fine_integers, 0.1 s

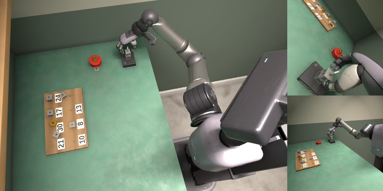R 267 -519 80, 0 0 -100, 100 -3 0, 33, tips 13 16 104, 20 62 105, 5 62 105, -9 34 55. Base. Camera 367 80 902, -13 -39 -91, -97 23 5
26676,-51935,7998,22510,21891,53,3291,1253,1640,10434,1973,6166,10520,507,6216,10528,-852,3398,5495,0,0,0

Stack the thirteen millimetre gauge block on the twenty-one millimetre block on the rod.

27186,-51698,11634,22468,21935,58,3277,1221,1655,10438,2015,6157,10518,491,6210,10526,-850,3403,5473,-24,-4,0
